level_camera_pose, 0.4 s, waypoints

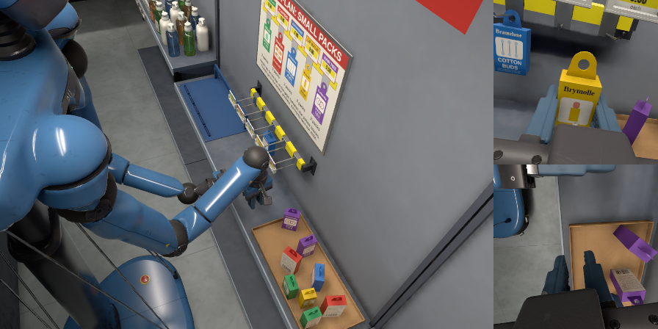R 73 1022 716, 5 100 3, 85 -6 52, 22. L 53 1057 847, 94 1 35, 35 0 -94, 41. Base. Camera 1988, 3 76 65, 100 -4 0
R518756429505600503585494552022 L513764462594501535535500406041 B500500500

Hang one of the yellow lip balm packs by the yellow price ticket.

R529757423503600501568497573022 L516758472592500539539499408036
